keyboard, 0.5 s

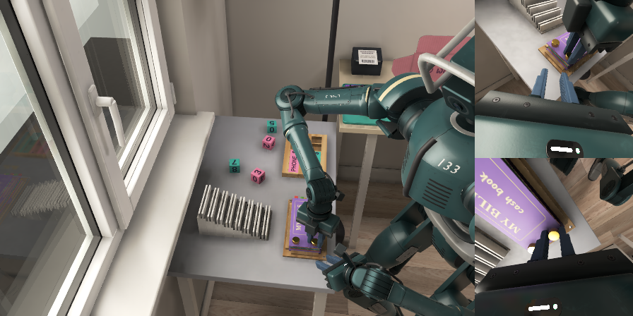R 172 1120 849, -1 100 -1, 81 0 -58, 21. L 186 1091 755, -43 57 70, 85 0 52, 25. Base. Camera 1161, -3 68 74, 100 5 0

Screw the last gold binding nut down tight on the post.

R> e64 l1 x10
